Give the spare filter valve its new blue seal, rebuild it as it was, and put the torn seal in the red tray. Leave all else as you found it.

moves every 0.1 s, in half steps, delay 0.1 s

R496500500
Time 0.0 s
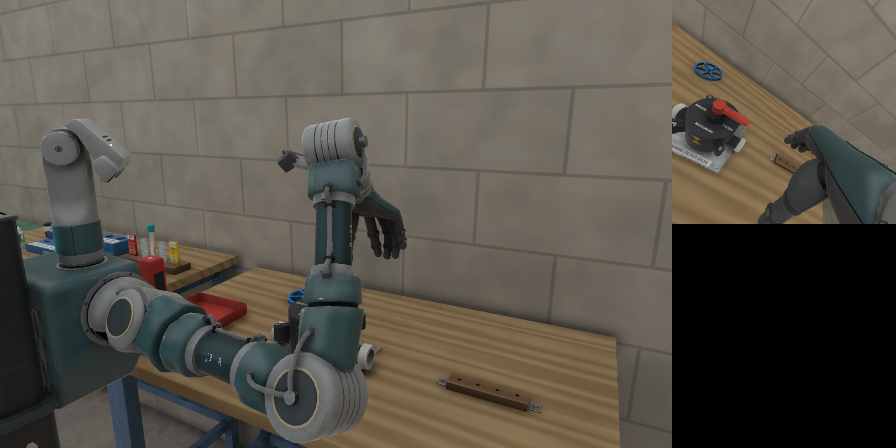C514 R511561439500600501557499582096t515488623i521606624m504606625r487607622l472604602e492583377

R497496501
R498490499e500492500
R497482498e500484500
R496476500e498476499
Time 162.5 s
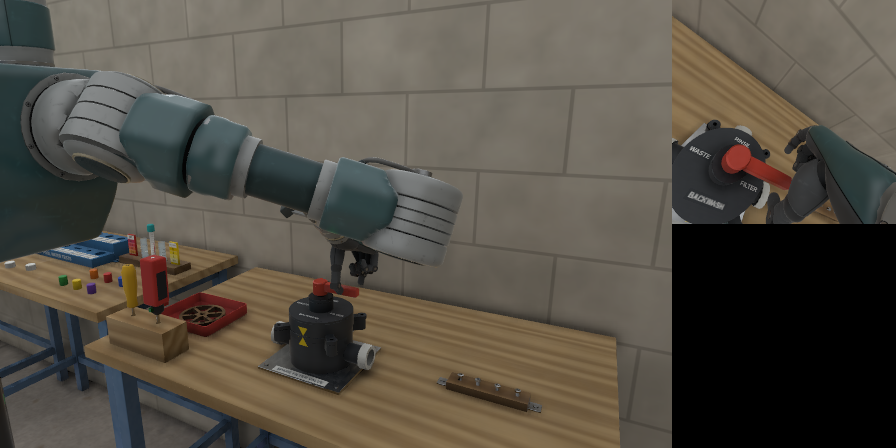C514 R511590479502600497561501579038t516512614i515585619m507544574r490540566l479539559e520530382

R590534458496516495500t501510497i502490494
R590534458496516495500t501511499i501491499
R590534458498514496500t500502501i500499500
R593534457498514496500t500498499i500499499m500500499r500500498l500500499
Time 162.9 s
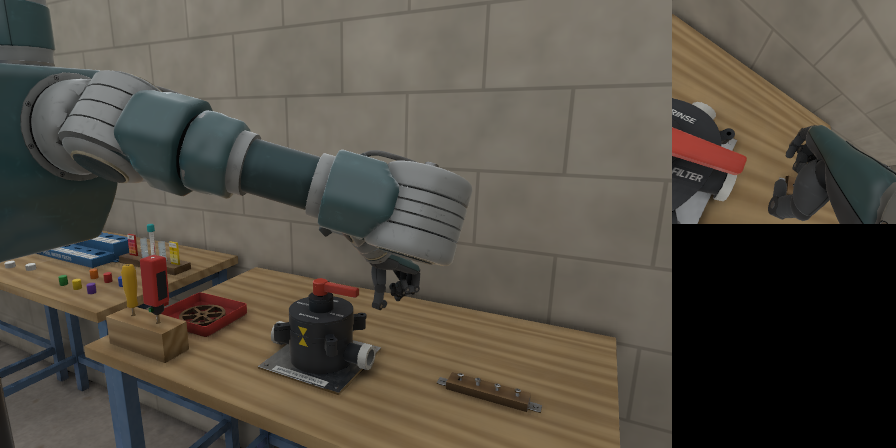C514 R531597470504600494569501572017t517525606i517571608m507544574r490540566l479539559e520527374

R593534457498514496500t500496500i501495500m499500500r500500499l500499500
R590534458498516496500t500501500i500495501e500496493
R591534456496516495500t500503501i500496501m500500501r500500501l500500501e500498500
R592532459496514495500t500504500i500498500
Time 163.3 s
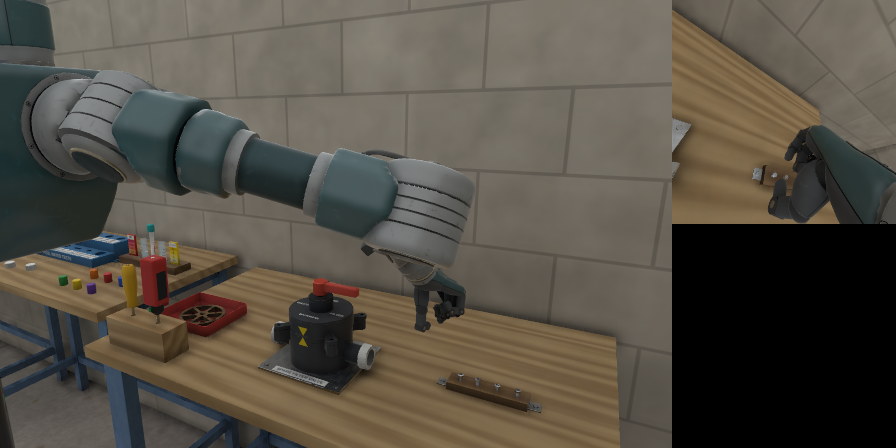C514 R551605460505599492577501564016t517524606i517567608m506544574r490540565l479539559e520526371

R590534458498514496500t500504500
R590534458498514496500t500500499i500497499
R587532458498514496500t500503498i501495498m500500498r500501498l500500498
R577528464499512495500t500499500i500499500m499500500r500500499l501500500
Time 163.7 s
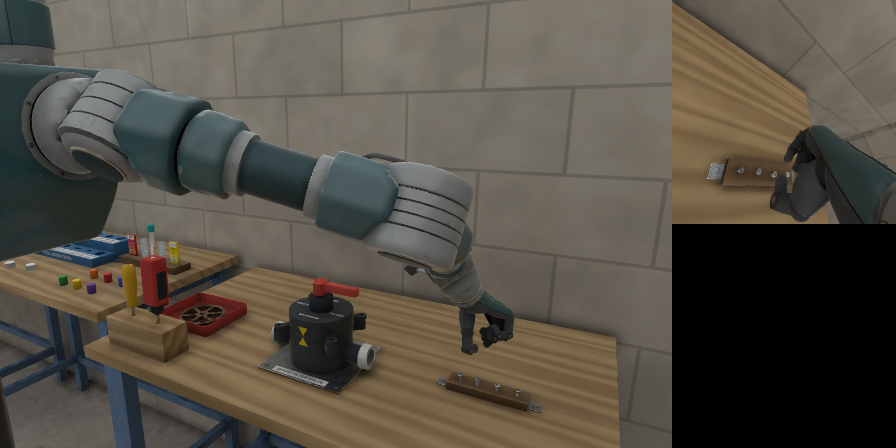C514 R572612451507599488583501556011t517528606i518565608m506544574r490540566l479539560e519528373

R562526469499510495500t500502499i500498499m500500499l500500499
R535530484498508496500t501500501i500503501m500500501r500500501l500500501
R511532493
R498520499t500500501
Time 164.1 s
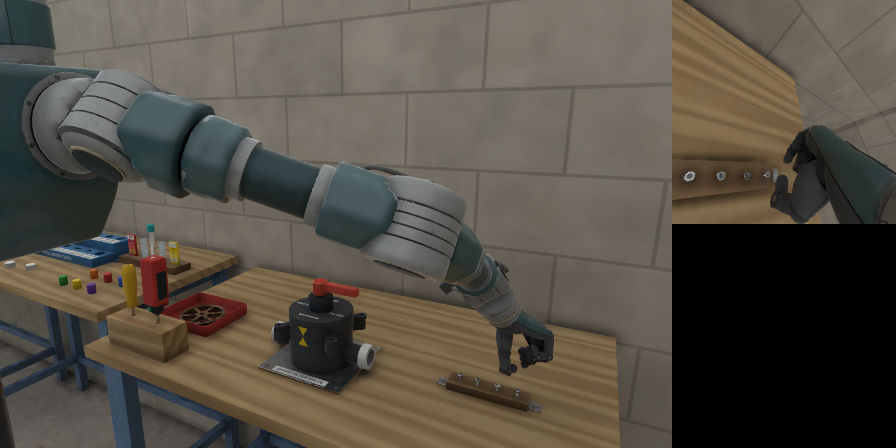C514 R585619444508599486587500549009t517530606i518563607m506543573r490540565l478539559e519532378

hold
hold
R496498500
R497502498
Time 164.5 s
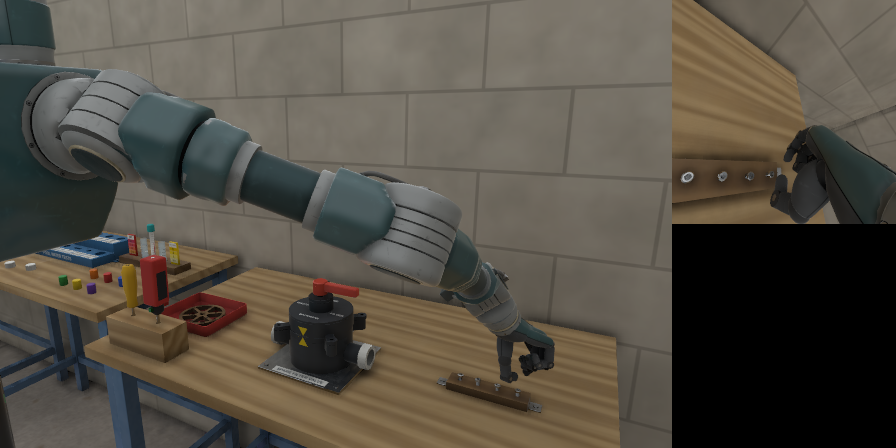C514 R586622444508599486587500549010t517530607i518565608m506543574r490540566l478539560e518534379

R497516498
R498528496
R495530497e496514519
R497524498
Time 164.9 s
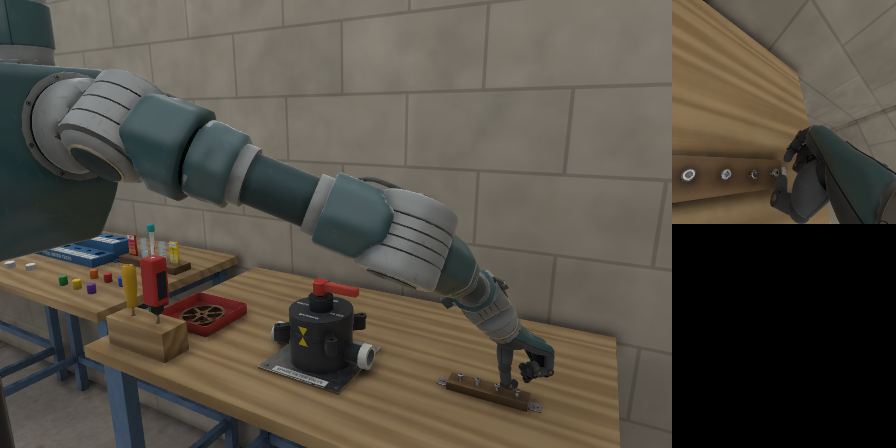C514 R586627444508599486587500549010t517530607i518565608m506543574r490540566l478539560e518536380

R497512498
hold
hold
Rt500503500i500497500
Rt500505500i500495500
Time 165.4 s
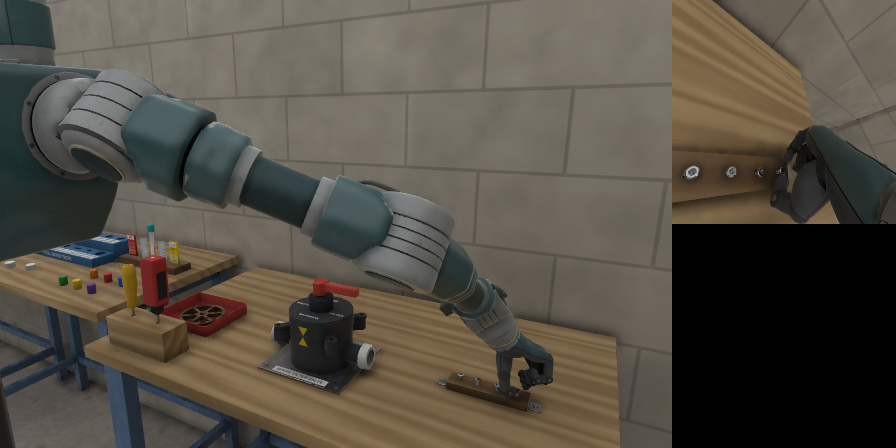C514 R586629444508599486587500549010t517530607i518565608m506543574r490540566l478539560e517537382

Ri500495500
Ri500495500
Ri500495500
Rt500501500i501495500
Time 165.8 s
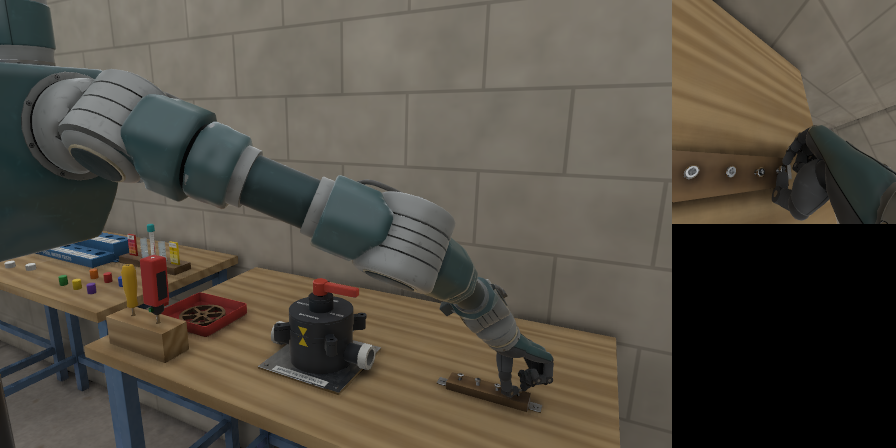C514 R586629444508599486587500549002t517534607i518560608m506543574r490540566l478539560e517537382

Rt500502500i501495500
Rt500500499i500498499
Rt501501498i500498498m500500497r500500497l501500497
Rt501502498
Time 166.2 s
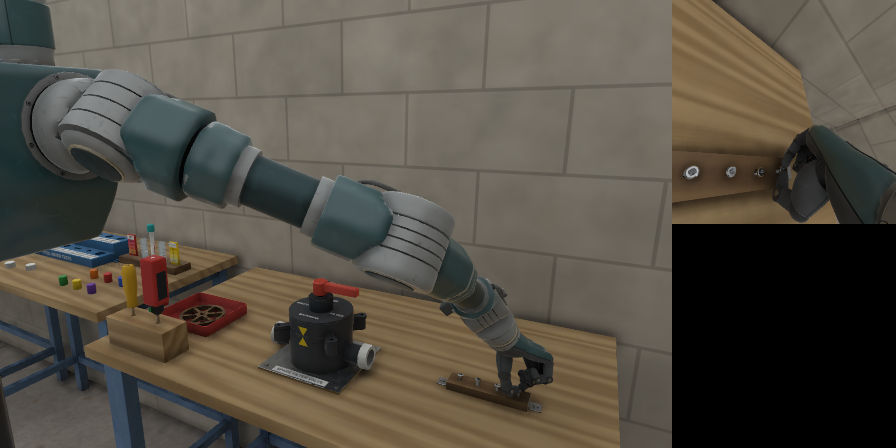C514 R586629444508599486587500549000t517534607i519556609m506543574r490540566l478539560e517537382

Rt501504499i501497499m500500497r500500497
R496494500m500500497r500500497l500500498
R497490501m500500497l500500498
R498486499m500500497r500501497l500501498
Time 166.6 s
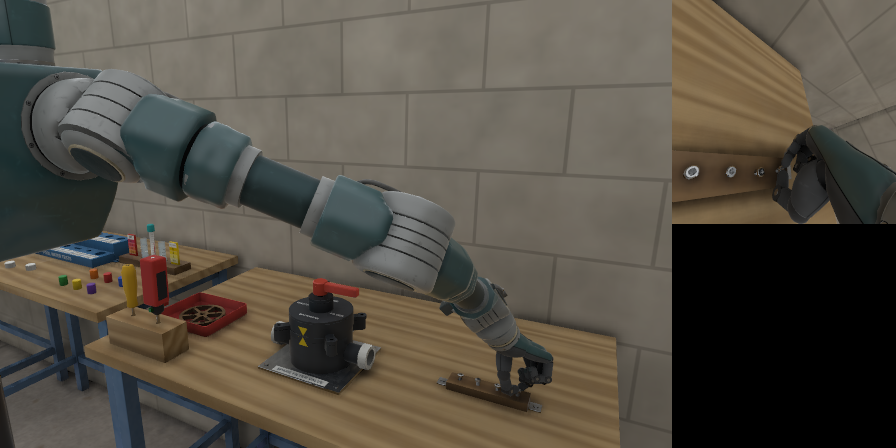C514 R586629444508599486587500549000t518535606i519555608m506544570r490540562l479539556e517537382

R497480498i500497498m500500497l500501498
R497474498i500497499m500500499
R496468500
R491460507m500500501r500500501l500500501
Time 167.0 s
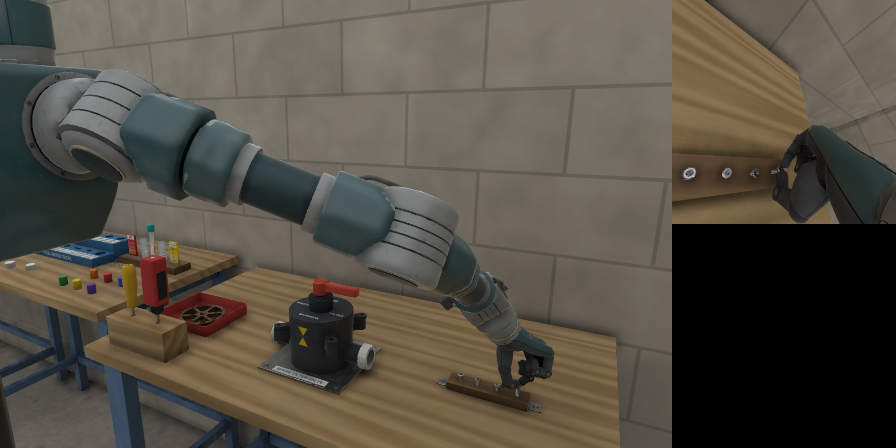C514 R586625444508599486587500549000t518535607i519555608m506544567r490541560l478540554e518535380

R482454515
R459460538
R437468563
R427474578
